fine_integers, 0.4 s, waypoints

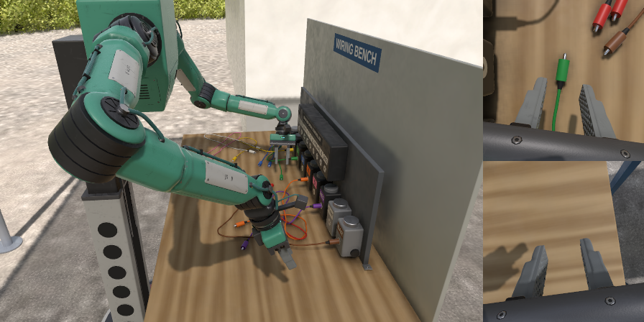R 431 -450 172, 43 0 -90, 0 -100 0, 36. L 545 275 72, -8 -41 -91, -99 17 1, 36. Base. Camera 280 -1105 755, 6 90 -44, 100 -7 -2
43121,-45027,17198,30606,76,6952,3624,54520,27489,7181,17943,-21255,3810,3607,0,0,0

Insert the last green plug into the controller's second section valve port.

42777,-45399,17400,30600,78,6939,3624,54365,25394,1869,18053,-21181,3826,3607,18,2,-3
